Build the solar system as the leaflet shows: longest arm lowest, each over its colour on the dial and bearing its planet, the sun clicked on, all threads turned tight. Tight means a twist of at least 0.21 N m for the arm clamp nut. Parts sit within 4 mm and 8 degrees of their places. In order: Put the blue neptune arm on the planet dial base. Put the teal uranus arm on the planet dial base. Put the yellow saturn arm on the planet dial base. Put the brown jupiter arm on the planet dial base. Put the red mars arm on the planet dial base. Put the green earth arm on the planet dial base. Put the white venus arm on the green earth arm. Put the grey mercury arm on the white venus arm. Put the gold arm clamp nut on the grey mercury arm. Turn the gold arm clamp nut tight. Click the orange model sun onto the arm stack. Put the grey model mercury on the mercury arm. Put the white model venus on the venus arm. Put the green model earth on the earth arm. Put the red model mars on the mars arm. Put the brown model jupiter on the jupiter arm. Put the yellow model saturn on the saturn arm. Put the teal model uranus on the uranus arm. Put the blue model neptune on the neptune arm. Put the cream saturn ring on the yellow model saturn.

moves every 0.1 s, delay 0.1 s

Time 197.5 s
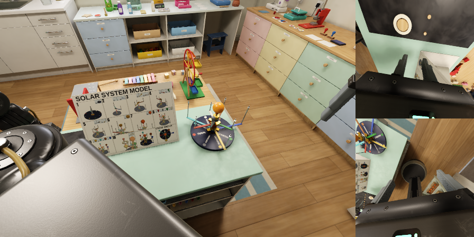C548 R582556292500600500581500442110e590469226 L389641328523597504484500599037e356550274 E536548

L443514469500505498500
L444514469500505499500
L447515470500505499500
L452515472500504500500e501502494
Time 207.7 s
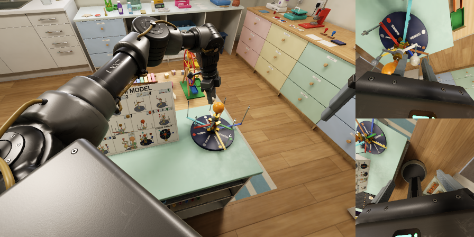C548 R582556292500600500581500442110e590469225 L543628395523596488546500589037e481546362 E536548

L486470491
L475469484
L463473476
L451481470500500501500e436487506
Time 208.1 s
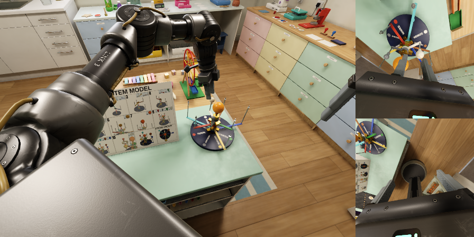C548 R582556292500600500581500442110e590469225 L537617391523597488546500589037e470539364 E536548

L444488466500500502500e434485501
L440492465500500502500e434487496
L439497465500500503500e437495493
L439502466500500503500e440503491
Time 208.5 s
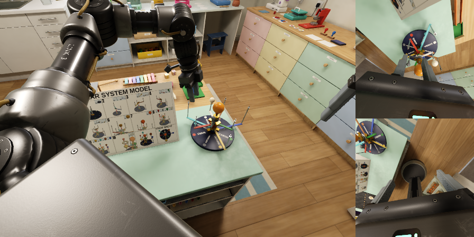C548 R582556292500600500581500442110e590469225 L516611378522597490545499589037e443534365 E536548

L440509468500501503500e443506488
L441517471500501503500
L442525473500500503500
L443531474500500503500
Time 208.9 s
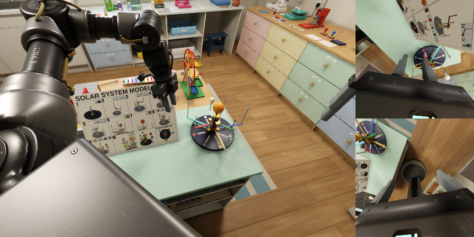C548 R582556292500600500581500442110e590469225 L491614365519598491546499589037e420536361 E536548

L444534476501500503500
L444534478
L443531480
L441528480500500501500
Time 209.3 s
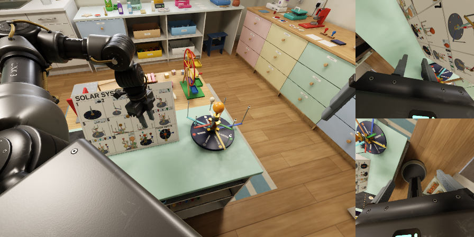C548 R582556292500600500581500442110e590469225 L468627355515599493545499589037e399546352 E536548

L439521480
L437514480500500501500
L435508480
L435504479e458507437
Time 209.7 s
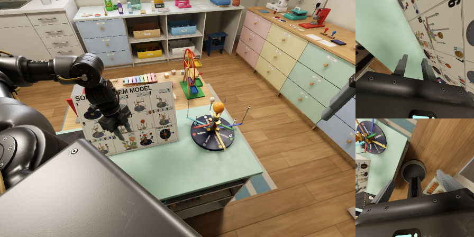C548 R582556292500600500581500442110e590469225 L443637347515599493545500589037e378554332 E536548

Re501499501 L435502477501500502500e465493437
Re501500501 L436501476e472477439
L436500476501500502500e480466442
L435499475501500503500e485466444
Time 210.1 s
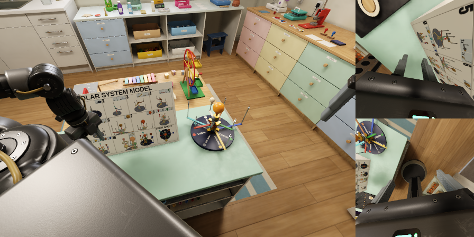C548 R582556292500600500581500442110e591469226 L416638338513599494546500589037e362553306 E536548

L436499473501500503500e489475444
L438500471502500503500e493484444
L438500469502500503500e496488444
L439500467501500503500e499490448
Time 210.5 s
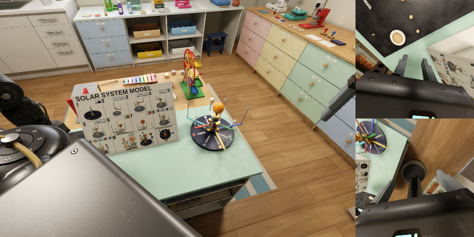C548 R582556292500600500581500442110e591469226 L389638327510599495546500589037e357542282 E536548

L439500466501500503500e502491454
L441502465501500503500e504493460
L441505464501500503500e504496464
L443508464502500503500e505498468
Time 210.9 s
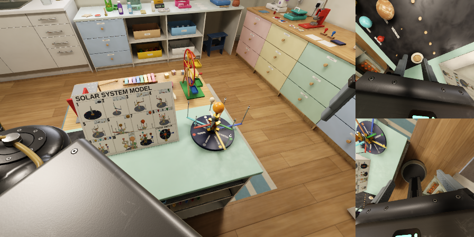C548 R582556292500600500581500442110e591469226 L364638313506600497546500589037e358538263 E536548

L443511462501500503500e505493478
L444513462501500503500e504485494
L445512462501500503500e502491497
L445513461e500504496
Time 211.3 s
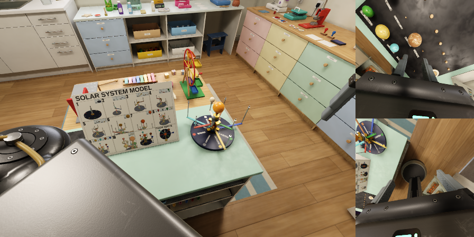C548 R582556292500600500581500442110e591469226 L340643297503600499546500589037e360535254 E536548

L448514461501500502500
L450515462
L459515468
L469515476e497524502
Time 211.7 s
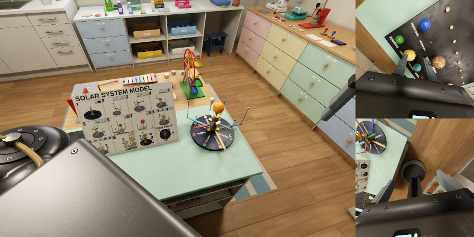C548 R582556292500600500581500442110e591469226 L318648281501600500546500589037e359539253 E536548

L481513485
L491510493
L497505498
L500503500
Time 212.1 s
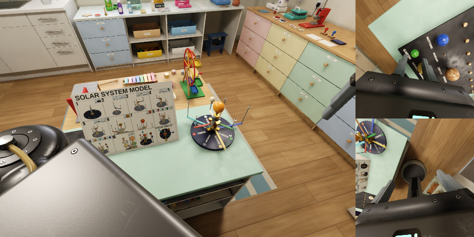C548 R582555292500600500581500442110e590469225 L309653273501600500546500589037e358547255 E536548

hold
hold
hold
L500503500
L500507500
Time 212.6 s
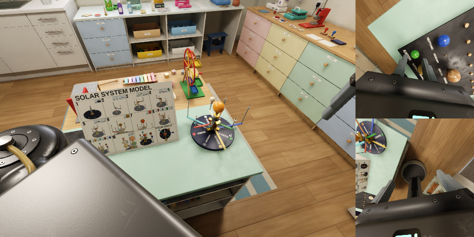C548 R582555292500600500581500442110e590469225 L309654273500600500546500589037e358547255 E536548

L500512501
L500515501
L500517500
L500515500
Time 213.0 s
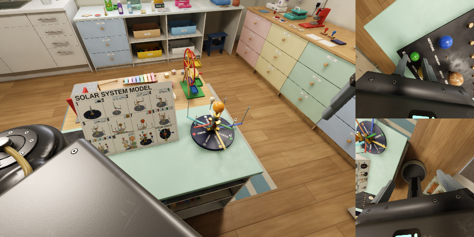C548 R582555292500600500581500442110e590469225 L309658274500600500546500589037e358551256 E536548

L500511500
L500507500
hold
L501501500
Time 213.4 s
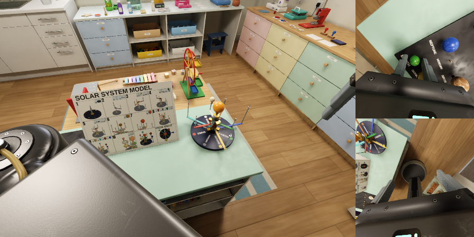C548 R582555292500600500581500442110e590469225 L309663274500600500546500589037e358555257 E536548

hold
L500500500500501500477
hold
hold
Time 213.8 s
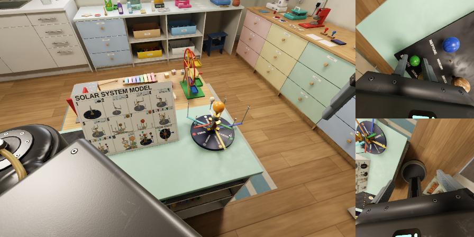C548 R582555292500600500581500442110e590469225 L309663274500600500546500589037e358556257 E536548

hold
hold
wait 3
L500496500
L501492500
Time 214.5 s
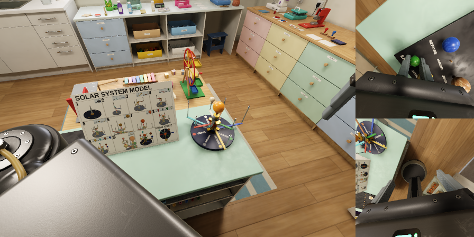C548 R582555292500600500581500442110e590469225 L309663274500600500547500589024e357556257 E536548

L502485501
L504479502
L510472508
L518468514
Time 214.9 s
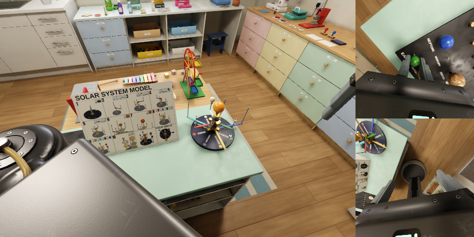C548 R582555292500600500581500442110e590469225 L310658274500600500546500589024e358550256 E536548

L529468523
L539473530
L546481535e504480494
L550488538e502482504
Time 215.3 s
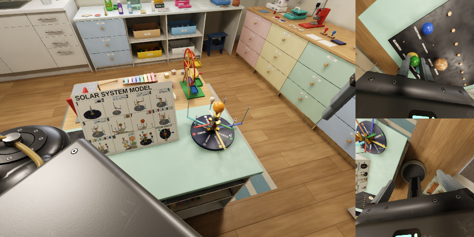C548 R582555292500600500581500442110e590469225 L320645283500600500546500589024e360537253 E536548

L552495539e500484514
L555499540
L556501539
L556500538
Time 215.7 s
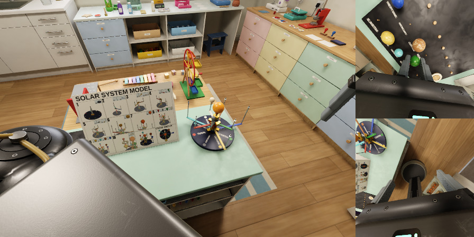C548 R582556292500600500581500442110e591469226 L342643299500600500547500589024e360532257 E536548

L557500536e496505529
L557500535e496508533
L558501535e497509540
L559500534e499511546
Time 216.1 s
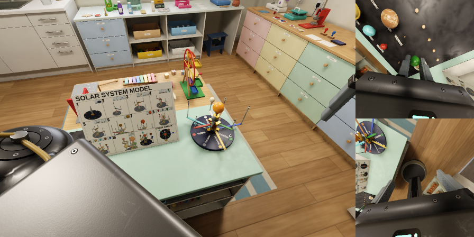C548 R582556292500600500581500442110e591469226 L365643314500600500546500589024e358533268 E536548

L559500532e501512549
L561500531e505514556
L561500529e510516561
L561500528e515519563
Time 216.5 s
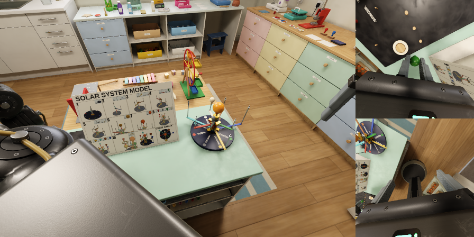C548 R582556292500600500581500442110e591469226 L390643328500600500547500588024e359538289 E536548

L561500527e520523563
L563501525
L564500523
L564499522
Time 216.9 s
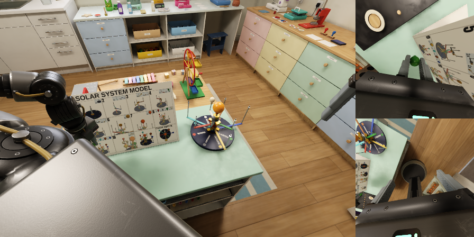C548 R582556292500600500581500442110e590469225 L415643339500600500547500588024e367547315 E536548

L564498520
L565495518e551521557
L564488517e555510552
L562482516e560495548
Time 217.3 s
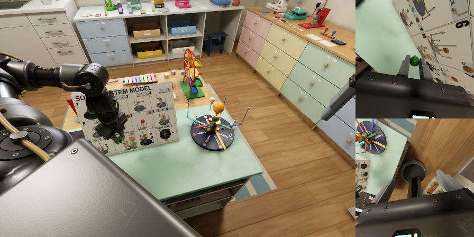C548 R582556292500600500581500442110e591469225 L442642347501600500546500589024e385557340 E536548

L560475513e559482542
Re500500499 L558470512e559469534
L557466511e559458526
L557464511e559450519
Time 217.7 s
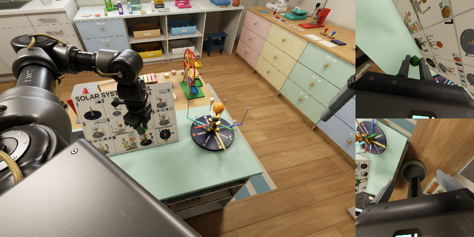C548 R582556292500600500581500442110e591469226 L467633353500600500546500589024e409551357 E536548

L556464510e557446511
L557465510e559444503
L557470509e558456499
L560476509
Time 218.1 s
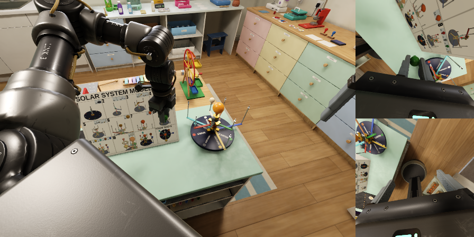C548 R582556292500600500581500442110e591469226 L490618358500600500546500589024e433530363 E536548

L562485509
L565493509
L566499509
L566504508
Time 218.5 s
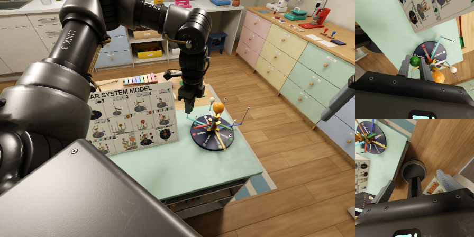C548 R582556292500600500581500442110e590469226 L516611362500600499546501589024e458522362 E536548

L566508507
L565512506e566512482
L562515506e565513477
L558517506
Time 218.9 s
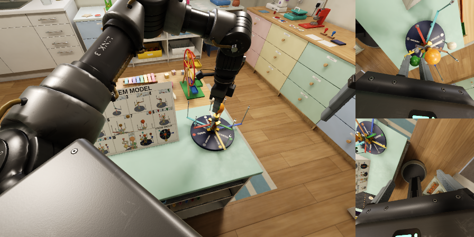C548 R582556292500600500581500442110e590469226 L543614365500600499546501589024e485526357 E536548

L547518505
L534516504
L518512503
L507508501
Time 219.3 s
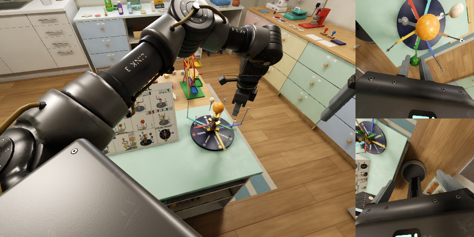C548 R582556292500600500581500442110e590469226 L563620367500600499547501588024e506533347 E536548

L501504501
L500502501
hold
hold
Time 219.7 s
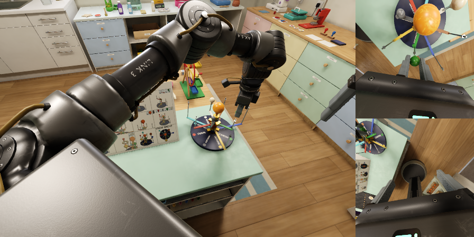C548 R582556292500600500581500442110e591469226 L565623367501600500547500589024e509535346 E536548

hold
L499500499
L499501499
L499503500499500501500
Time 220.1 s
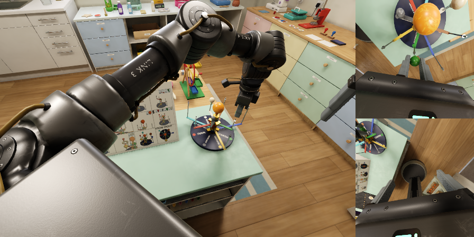C548 R582556292500600500581500442110e590469226 L565623367500600500547500589024e509535346 E536548

L499504500
L499505499
L499505499
L499505500
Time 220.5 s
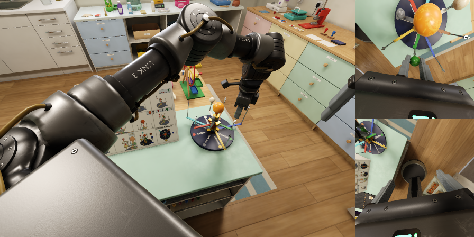C548 R582556292500600500581500442110e590469226 L565624367499600499547501588024e510537345 E536548

L500505500
L500505500
L500505500
L500505500
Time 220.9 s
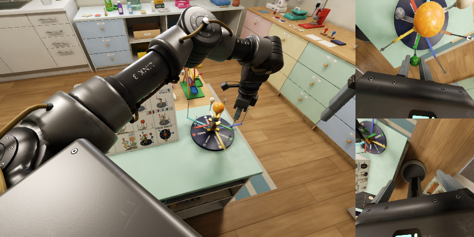C548 R582556292500600500581500442110e591469226 L565627367500600499547501588024e510538346 E536548

L500505500
L500504500
L500503500
L500502500
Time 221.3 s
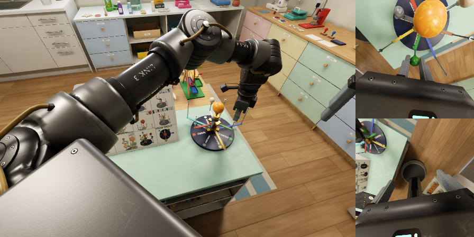C548 R582556292500600500581500442110e590469226 L565629367500600499547501588024e510540346 E536548

hold
hold
L500501500500500500513
hold
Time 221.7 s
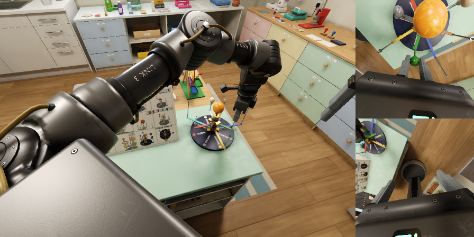C548 R582556292500600500581500442110e591469226 L565629367500600499547501589024e510540346 E536548

hold
hold
L500497499
L499493500
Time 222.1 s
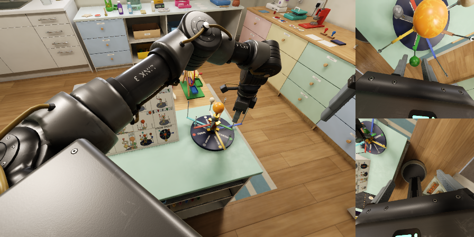C548 R582556292500600500581500442110e590469226 L565629367500600499547501589037e510540346 E536548

L496485502
L490475506
L479469509
L466466511
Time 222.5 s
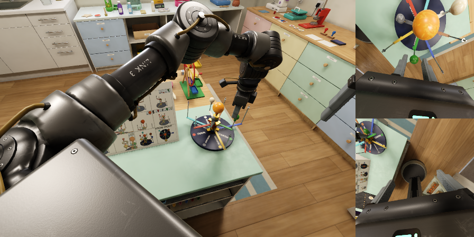C548 R582556292500600500581500442110e590469226 L562622368500600499547501588037e508536347 E536548

L454471509499500500500
L444479506499500499500e438478525
L437489501499500498497e430483524
L433495495498500498500
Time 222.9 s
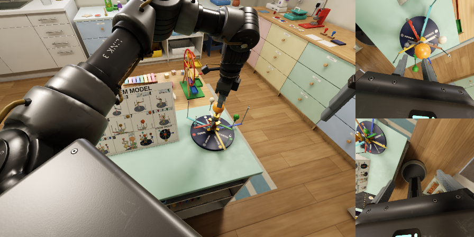C548 R582556292500600500581500442110e590469226 L542611372501600499547500589037e488526356 E536548

L430499490498500498500
L431500488498500498500
L431503487498500498500
L434506486498500498500e429507500
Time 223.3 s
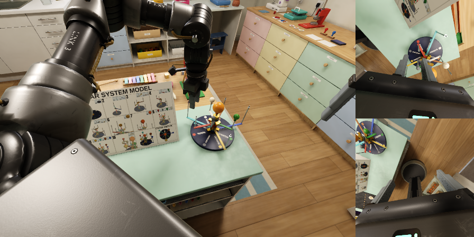C548 R582556292500600500581500442110e590469225 L514610368505600497547500588034e457523363 E536548

L435513486498500498500e431512496
L436520486498500498500e433518492
L439527486498500498500
L440532485498500498500
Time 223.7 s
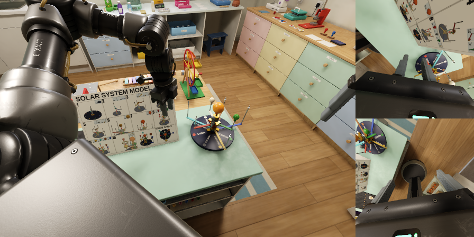C548 R582556292500600500581500442110e591469226 L488617362508600495547500588034e427528361 E536548

L441533485
L441532486499500499500
L440529485499500499500
L438525484
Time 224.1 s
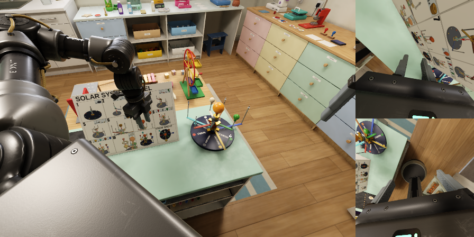C548 R582556292500600500581500442110e591469225 L463630356511599493547501588034e402541353 E536548

L437519482500500499500
L437513481
L436508478e450524438
L435503475499500500500e456509434
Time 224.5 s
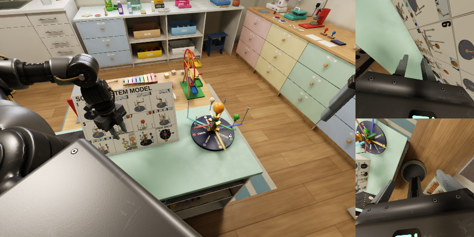C548 R582556292500600500581500442110e591469225 L437638349513599493547500588034e378555333 E536548

Re500501500 L436500472499499499500e463493433
L438499469499499499500e469478433
L440500466499500498500e479466437
L442502464499500498500e486462442
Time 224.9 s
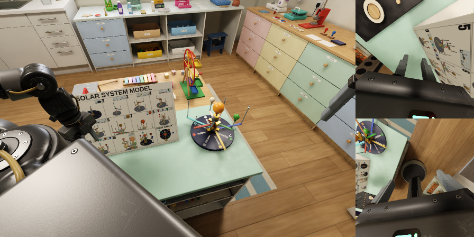C548 R582556292500600500581500442110e591469226 L411638337515599492546500589034e362554305 E536548

L444504462499500498500
L445507459499500498500
L447511456499500497500e497492447
L449513455499500497500e499496452
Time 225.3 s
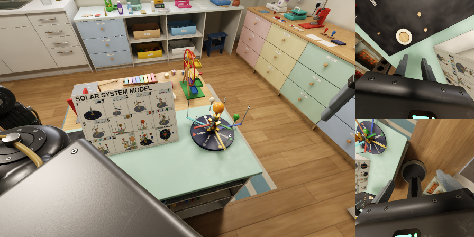C548 R582556292500600500581500442110e591469226 L387640320518598490546500589034e357541281 E536548

L451515453499500497500e501498457
L452515452499500498500e503498465
L455516452499500499500e503500469
L457516454e503502475
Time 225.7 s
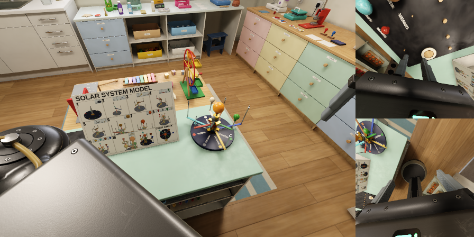C548 R582556292500600500581500442110e591469226 L367646301522597489546500589034e358540263 E536548

L465516461499500500500e502505483
L473515470
L483512481
L492509490
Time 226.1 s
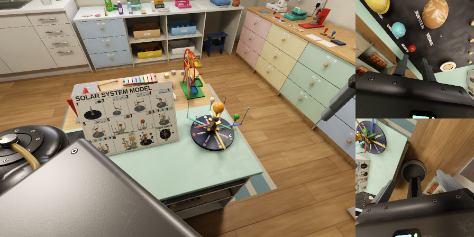C548 R582556292500600500581500442110e591469226 L354653286523597488546500589034e359542255 E536548

L498506497500500500500
hold
L500500500
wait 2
L501503500
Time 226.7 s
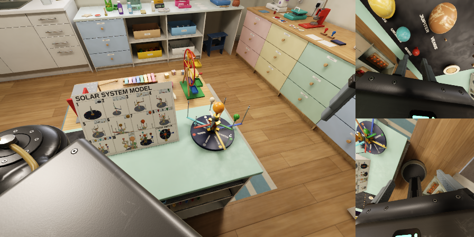C548 R582556292500600500581500442110e591469226 L353655284523597488546500589034e358544254 E536548

L501507500
L500511501
L500515501
L500516501
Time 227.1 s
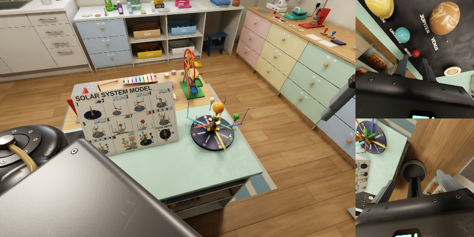C548 R582556292500600500581500442110e591469226 L353658284523597488546500589034e358546255 E536548

L500514500
L500510500
L500506500
L501503500
